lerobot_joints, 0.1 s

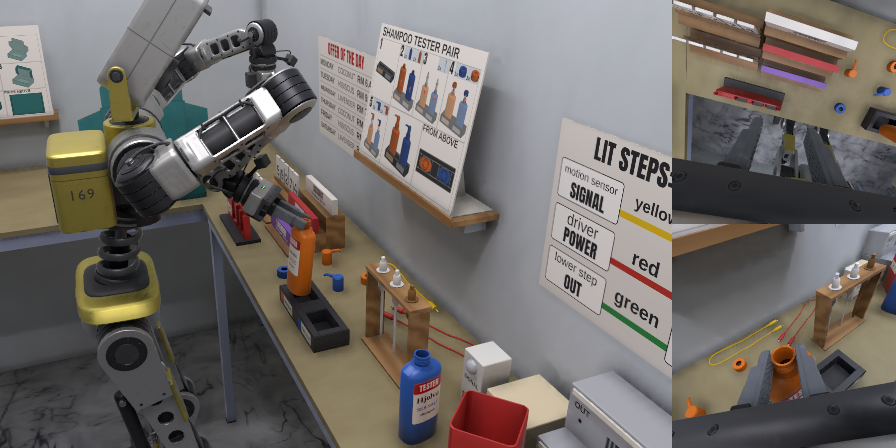R joints 120 3 -124 139 -113 107 158, 362 -134 219, 77 -45 -46, -46 -88 8, 27. L joints 117 56 -87 105 -68 109 -122, 389 252 352, 0 0 -100, 7 -100 0, 48. Torso joints 470. Base. Camera -17 -1375 793, 31 86 -41, 94 -35 0
{"right_j1.pos": 119.7, "right_j2.pos": 2.9, "right_j3.pos": -124.1, "right_j4.pos": 138.8, "right_j5.pos": -112.6, "right_j6.pos": 106.6, "right_j7.pos": 157.6, "right_grip.pos": 24, "left_j1.pos": 116.8, "left_j2.pos": 55.9, "left_j3.pos": -87.3, "left_j4.pos": 105.3, "left_j5.pos": -68.2, "left_j6.pos": 109.4, "left_j7.pos": -122.3, "left_grip.pos": 44, "t1.pos": 470.5, "forward.pos": 0.0, "left.pos": 0.0, "turn_left.pos": 0.0}

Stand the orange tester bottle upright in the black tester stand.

{"right_j1.pos": 120.6, "right_j2.pos": -2.7, "right_j3.pos": -126.4, "right_j4.pos": 138.2, "right_j5.pos": -110.7, "right_j6.pos": 107.5, "right_j7.pos": 167.5, "right_grip.pos": 12, "left_j1.pos": 116.9, "left_j2.pos": 55.9, "left_j3.pos": -87.3, "left_j4.pos": 105.3, "left_j5.pos": -68.2, "left_j6.pos": 109.4, "left_j7.pos": -122.3, "left_grip.pos": 44, "t1.pos": 470.2, "forward.pos": 0.0, "left.pos": 0.0, "turn_left.pos": 0.0}
